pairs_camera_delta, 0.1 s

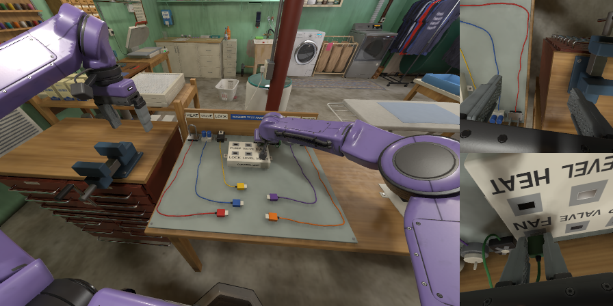R 150 -47 715, 5 20 98, -100 -5 6, 23. L -288 -84 450, 0 73 69, -99 -11 12, 94. Base. Camera 525, 0 -73 -69

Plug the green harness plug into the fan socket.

R: position x=+0 y=+7 z=+7 rotation rx=-0.5 ry=+0.0 rz=+0.0 grip=-23 | L: position x=+0 y=+0 z=+1 | base forward=+0 left=+0 turn_left=+0.0
